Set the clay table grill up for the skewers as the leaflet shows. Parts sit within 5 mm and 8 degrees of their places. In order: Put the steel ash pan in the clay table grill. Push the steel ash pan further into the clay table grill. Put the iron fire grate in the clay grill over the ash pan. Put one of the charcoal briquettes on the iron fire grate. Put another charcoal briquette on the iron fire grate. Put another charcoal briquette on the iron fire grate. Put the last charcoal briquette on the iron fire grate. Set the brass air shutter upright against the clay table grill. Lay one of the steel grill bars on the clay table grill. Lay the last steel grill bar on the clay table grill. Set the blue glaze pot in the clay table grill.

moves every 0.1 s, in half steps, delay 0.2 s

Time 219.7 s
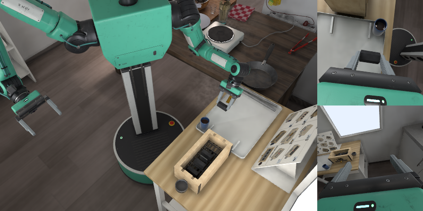C551 R384708397569540440434501425110e343600467 L569787470467589468429499570055e547766567

L472470409e542514419
L472472407500498500500
L470474405500498500500
L470478405498498500500
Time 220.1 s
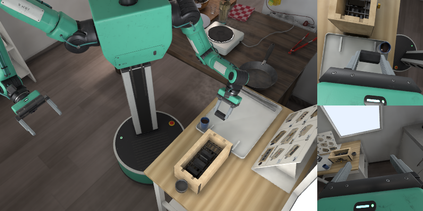C551 R384708397569540440434501425110e343600467 L562781450468589468428499569055e556769550

L472480407498498500500
L472484411498498500500
L472488413498498500500
L476498424
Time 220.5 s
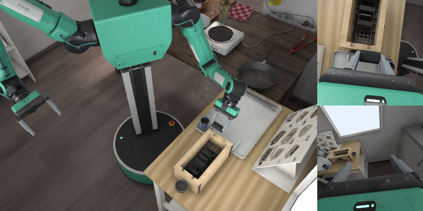C551 R383708397569540440434501425110e343600467 L556777430469589467427499568055e557771529

L483506442500498500500
L489510464
L496504486498498500500
hold
